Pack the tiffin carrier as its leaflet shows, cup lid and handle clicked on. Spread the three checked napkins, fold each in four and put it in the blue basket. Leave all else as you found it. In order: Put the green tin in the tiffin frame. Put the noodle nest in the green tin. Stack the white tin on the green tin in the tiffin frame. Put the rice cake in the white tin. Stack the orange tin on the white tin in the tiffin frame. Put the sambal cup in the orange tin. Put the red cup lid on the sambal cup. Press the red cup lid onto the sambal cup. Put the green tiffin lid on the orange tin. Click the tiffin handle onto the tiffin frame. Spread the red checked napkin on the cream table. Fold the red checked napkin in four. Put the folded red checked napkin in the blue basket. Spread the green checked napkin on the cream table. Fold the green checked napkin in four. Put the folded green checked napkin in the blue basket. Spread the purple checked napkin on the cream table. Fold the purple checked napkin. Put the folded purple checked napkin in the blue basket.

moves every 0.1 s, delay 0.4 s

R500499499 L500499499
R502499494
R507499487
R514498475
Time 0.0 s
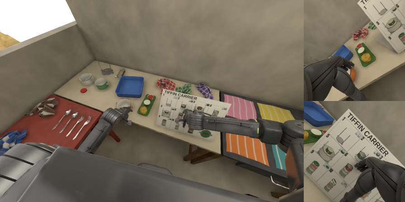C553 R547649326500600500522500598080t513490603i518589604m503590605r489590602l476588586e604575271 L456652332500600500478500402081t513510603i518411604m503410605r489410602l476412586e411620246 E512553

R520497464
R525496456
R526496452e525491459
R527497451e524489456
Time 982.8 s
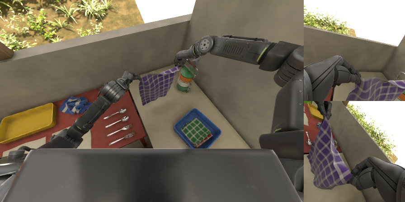C560 R535609377497600506421493561000t513536603i520545605m505545604r492536547l482535542e594546300 L476606350569558544554500416000t513465606i521459605m506461606r492464547l482465543e406612266 E500560

R497498504503502501500 L496498505
R497498504 L496497505
R496498504502502502500 L496497505
R496498505502502502500 L496497505
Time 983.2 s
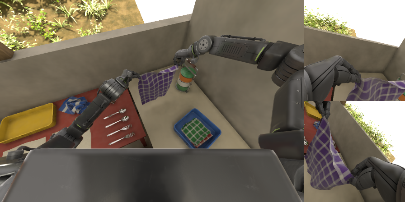C560 R534608379496600509422491562000t513536603i520545605m505545604r492536547l482535542e593546301 L475605353568558544554500416000t513465606i521459605m506461606r492464547l482465543e406612267 E500560

R497499505502502502500 L496498505500499499500
R497498505502502501500 L496498505
R497498505503502501500e495498503 L496498505
R496498504 L496497505
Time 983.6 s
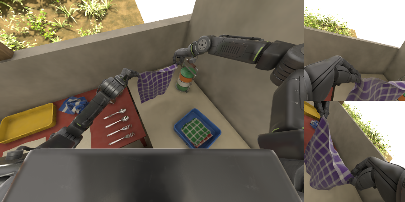C560 R533608381494599511424488564000t513536603i520545605m505545604r492536547l482535542e592546302 L473604355568558545555501416000t513465606i521459605m506461606r492464547l482465543e406611268 E500560

R496498504502502501500 L496497504
R496498504502502501500 L496497504
R497498505502502501500 L497498505500499500500e498495505
R497498505502502501500 L497498505e499495505
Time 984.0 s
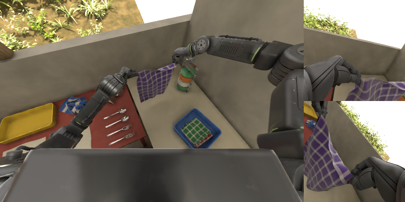C560 R532607383493599514425486565000t513536603i520545605m505545604r492536547l482535542e591546302 L472604357568557546556500417000t513465606i521459605m506461606r492464547l482465543e406611269 E500560

R497498505503502502500 L497498505
R497498504 L496497505
R497498504502501501500 L496497505501499500500
R496498504502502501500 L496497505
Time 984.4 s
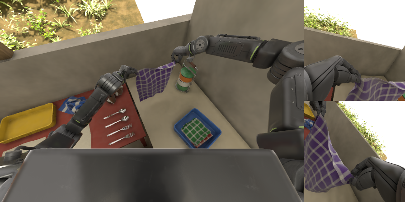C560 R531607385492598516427483566000t513536603i520545605m505545604r492536547l482535542e589545303 L471603359568557546556500417000t513465606i521459605m506461606r492464547l482465543e405609270 E500560

R496498505502502501500 L496498505
R497498505503502501500 L496497505
R497498504503502501500 L496497505
R497498504 L496497505500499499500
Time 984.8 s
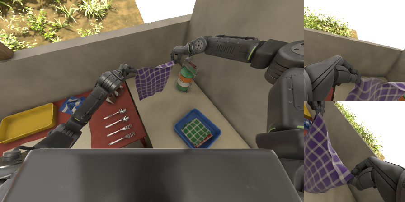C560 R530607387491598519428481567000t513536603i520545605m505545604r492536547l482535542e588546304 L470603361568557547557500418000t513465606i521459605m506461606r492464547l482465543e405609271 E500560

R496498504502502502500 L497498505
R496498505502502502500 L497498504
R497498505502502502500 L497498505
R497498505502502501500 L496497505
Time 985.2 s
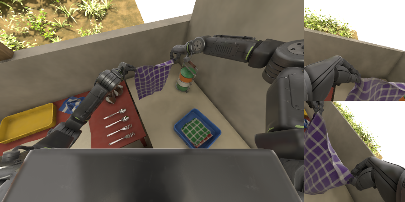C560 R529607390490597522430478568000t513536603i520545605m505545604r492536547l482535542e587546305 L469602363568557547557501418000t513465606i521459605m506461606r492464547l482465543e405608272 E500560

R497498504502502501500 L496497505501499500500
R497498504503502501500 L496497505
R496498504503502501500 L496497505
R496498504503502501500 L496497505
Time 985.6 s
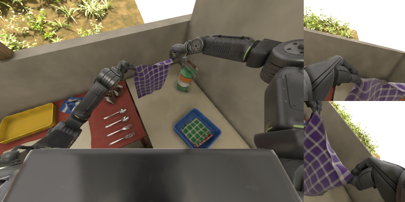C560 R528606392489596524432475569000t513536603i520545605m505545604r492536547l482535542e586547305 L468601365568556547557500418000t513465606i521459605m506461606r492464547l482465543e405608273 E500560

R496498504502502501500 L496497504
R497498504502502501500 L496498504
R497498504502501502500 L496498505500499500500
R497499504502501502500 L497498505
